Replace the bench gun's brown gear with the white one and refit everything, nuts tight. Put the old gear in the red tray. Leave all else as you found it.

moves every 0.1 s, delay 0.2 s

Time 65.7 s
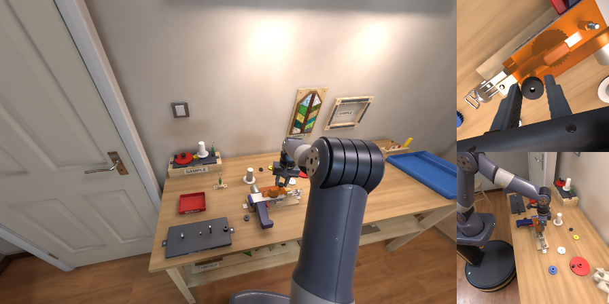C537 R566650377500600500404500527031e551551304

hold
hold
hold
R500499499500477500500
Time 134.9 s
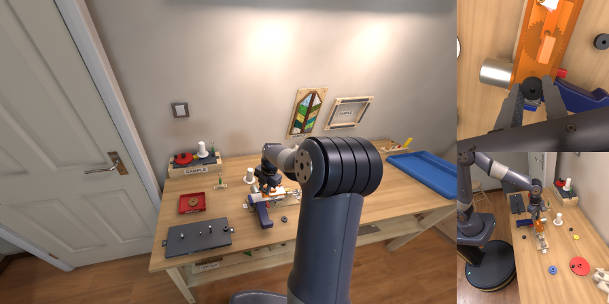C537 R544651369500600500559500419025e542546297

R501500499500559501500
R501500499499559500500
R501500498499559500500
R501500498500559500500
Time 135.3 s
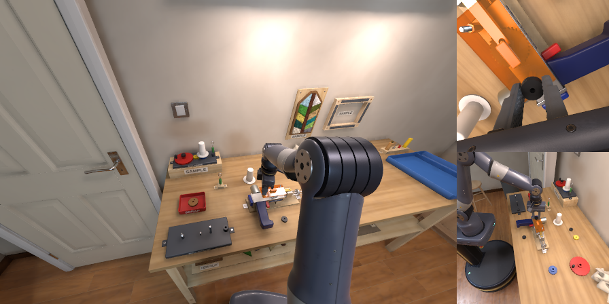C537 R544651369500600500463500407025e542546298

R501500498499559500500
R501500498499559501500
R501500497499560501500
R500500497499559501500
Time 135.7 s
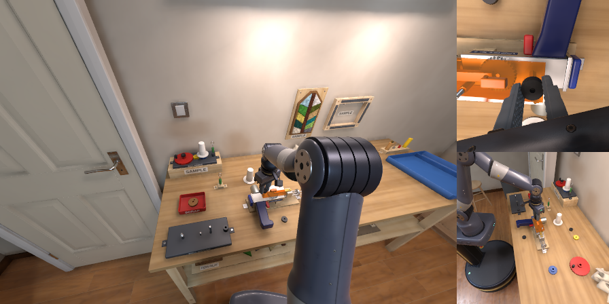C537 R544651369500600501404501472025e542546297

R500500497499559501500
R500500497499559501500
R500500497499559501500
R499500497500559501500
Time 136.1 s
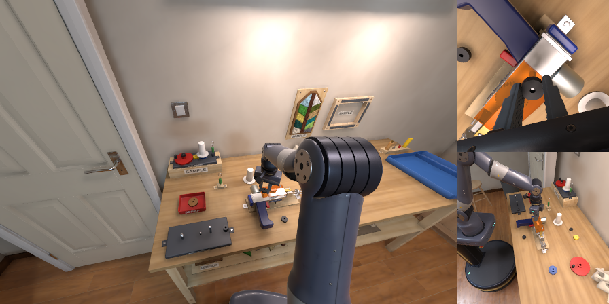C537 R544651369501600500418501557025e542546297

R499500498500559501500
R499500498500558502500
R499500498500559501500
R499500498500560501500
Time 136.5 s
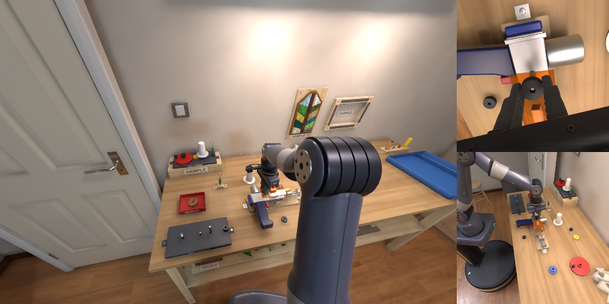C537 R544651369501600500482500598025e542546298

R499500499500560501500
R499500499500559501500
R499500499500559501500
R499500499500556501500
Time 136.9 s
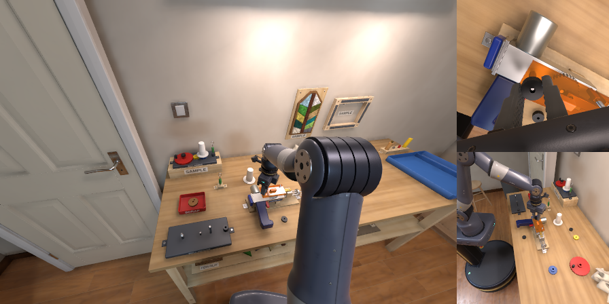C537 R544651368500600500574500567025e542546298

R499500499500535500500
hold
hold
hold
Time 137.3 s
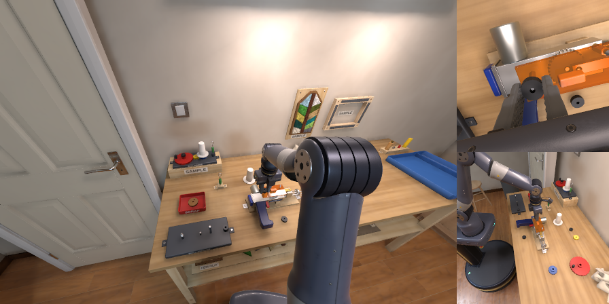C537 R544651368501600500598499520025e542546298

R500500499500475501510
R500500500500450500506
R500499500500441500500
R500499499500441500500
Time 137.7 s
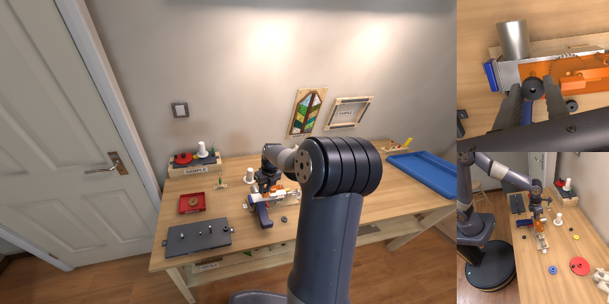C537 R544651368500600500584500554034e542547298

R501499499501442500500
R501499499501441500500
R500499500500440500500
R500499500500441500500
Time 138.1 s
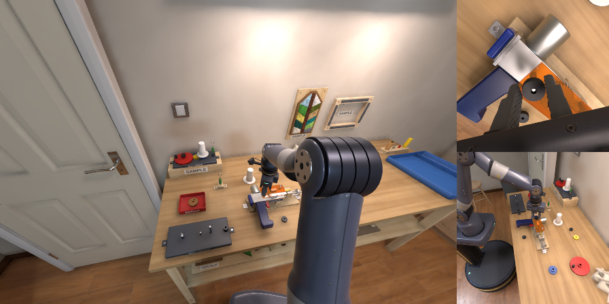C537 R544651368500600500510500600031e542546297

R501499499500442500500
R501499499500442500500
R500499499500441500500
R500500499501440500500
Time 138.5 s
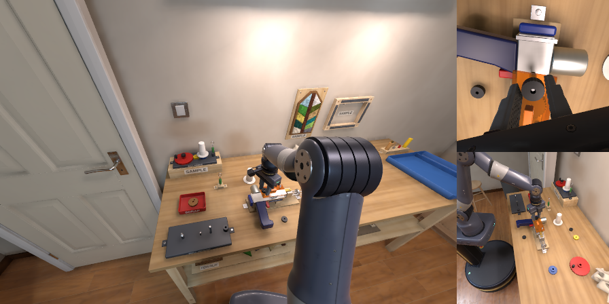C537 R544651369500600500429500570031e542546298

R501499499501441500500
R501499500500441500500
R500499500500440500500
R500500499501441500500
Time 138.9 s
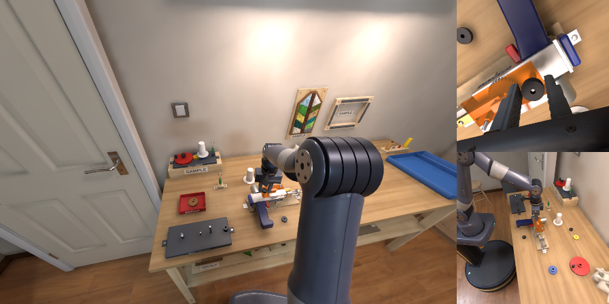C537 R544651369500600500401500487031e542546298

R501499499501441500500
R501499499500442499500
R500499499500442499500
R500499499501441500500
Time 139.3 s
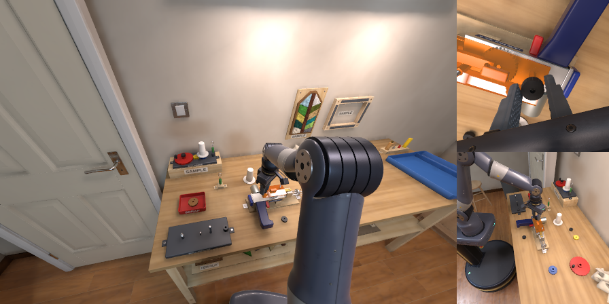C537 R544651369500600500448500414031e542546298

R501499500501441500500
R501499500500441500500
R500500499500441500500
R500500499501442500500
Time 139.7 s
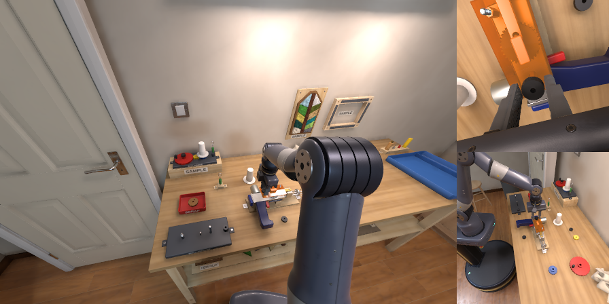C537 R544650369500600500536500407031e542546298

R500499499501441500500
R501499499500445500469
R501499499500466500500
hold
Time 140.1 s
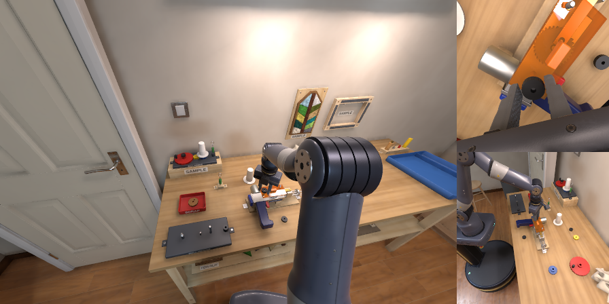C537 R544650369500600499595500467027e542546298

R500499500501498500500
hold
hold
R500499500500525500500
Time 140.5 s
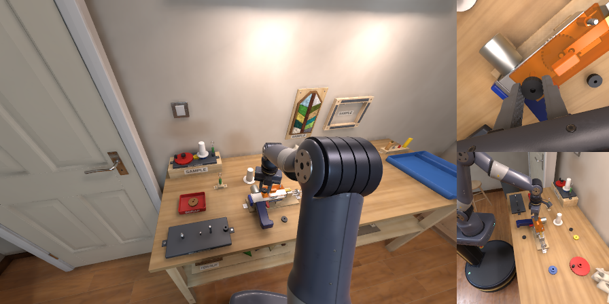C537 R544650369500600500597500478026e542546298

R500499500500550500500
R500499500500559500500
R500499500500560500500
R500499500500559500500
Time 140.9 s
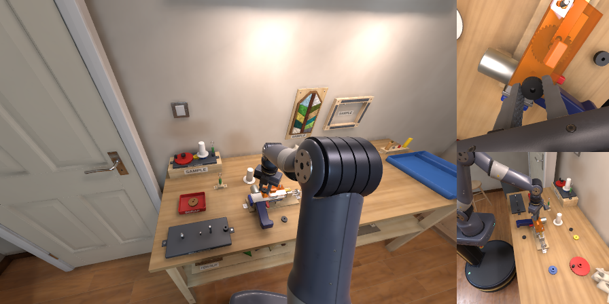C537 R544650369500600500568500427026e542546298

R500499500500560500500
R500499500500560501500
R500499500500559501500
R500499500499560501500
